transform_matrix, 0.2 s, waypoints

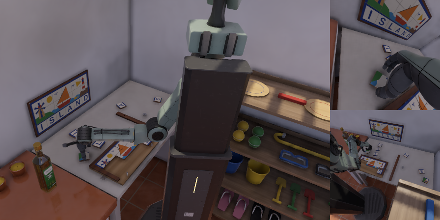R 113 582 44, 0 0 -100, 95 31 0, 67, tips 20 13 149, 31 99 150, 8 99 150, -14 48 79. Base. Camera -954 224 1145, 81 -6 -59, -1 -100 8
matrix: -0.314 0.950 0.001 0.113 0.950 0.314 -0.005 0.582 -0.005 -0.001 -1.000 0.044; gripper: 0.067; thumb: 0.020 0.013 0.149; index: 0.031 0.099 0.150; middle: 0.008 0.099 0.150; ring: -0.014 0.048 0.079
base: 0.000 0.000 0.000

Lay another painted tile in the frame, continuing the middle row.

matrix: -0.314 0.950 0.000 0.113 0.950 0.314 -0.004 0.581 -0.004 -0.001 -1.000 0.029; thumb: 0.020 0.014 0.149; index: 0.031 0.098 0.150
